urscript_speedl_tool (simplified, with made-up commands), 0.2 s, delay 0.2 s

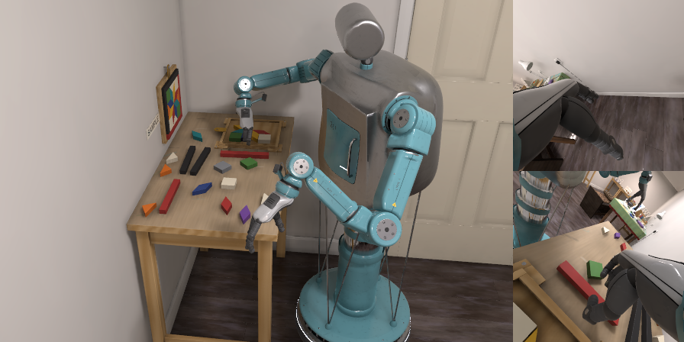R -37 992 1824, 0 100 1, 3 1 -100, 26, tips 17 18 106, 16 76 107, 6 44 74. L 21 904 1118, 0 100 0, 76 0 66, 96, tips 15 12 123, 21 -106 124, 4 -106 125. Base. Camera 1052, 0 53 85, 100 0 0

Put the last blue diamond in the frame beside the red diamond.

right: speedl(in_tool([-0.101, 0.129, 0.001, 0.01, 0.00, -0.20]), a=5)
right: rq_move(184)
right: set_thumb([-0.005, 0.000, 0.001])
right: set_index([0.000, 0.000, 0.000])
right: set_middle([0.000, 0.000, 0.000])
left: speedl(in_tool([0.000, 0.000, 0.000, 0.00, 0.00, 0.00]), a=5)
left: rq_move(0)
left: set_thumb([0.000, 0.000, 0.000])
left: set_index([0.000, 0.000, 0.000])
left: set_middle([0.000, 0.000, 0.000])
set_base([0.000, 0.000, 0.00])
